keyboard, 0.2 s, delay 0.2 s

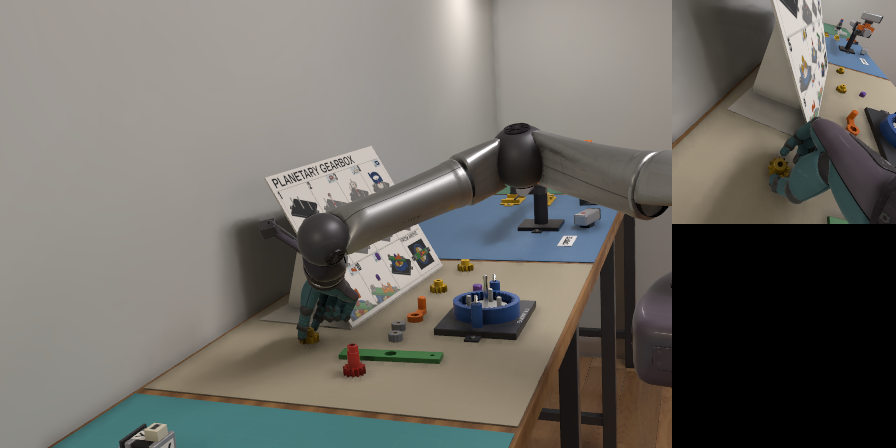R -79 442 1340, -38 91 19, 44 0 90, 17, tips 15 25 124, 15 69 126, 6 43 75, -10 40 66, -21 39 59. Camera 467, -2 20 98, 100 8 0

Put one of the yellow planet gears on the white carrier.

> x9 thumb 0 1 0 index 0 -1 0
